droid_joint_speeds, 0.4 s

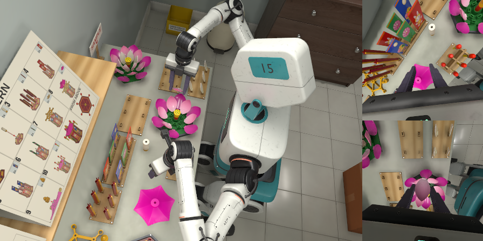R joints 125 41 -100 110 -56 86 -18, 375 -119 166, -3 14 -99, -100 6 4, 50. L joints 134 69 -104 134 -72 93 25, 346 260 148, 24 0 -97, -63 -76 -16, 46. Torso joints 211. Base. Camera 286 651 1265, 3 -49 -87, -96 -27 12

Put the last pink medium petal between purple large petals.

[-0.19, -0.55, 0.36, -0.07, 0.17, -0.13, -0.75, 0.68, 0.00, 0.00, 0.00, 0.00, 0.00, 0.00, 0.00, 0.64, 0.000, 0.000, 0.000, 0.000]
